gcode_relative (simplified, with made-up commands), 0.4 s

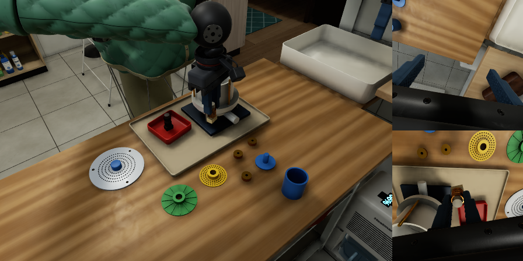R 660 -269 151, 0 1 -100, 16 -99 -1, 21. L 885 55 322, 0 0 -100, 0 100 0, 110. Camera 1071 -658 604, -56 46 -69, 67 75 -5

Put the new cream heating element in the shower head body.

T1 G91 G1 X-41.7 Y46.4 Z77.2 A-0.3 B0.2 C-7.1 S11.5
T2 G91 G1 X-0.3 Y0.2 Z0.2
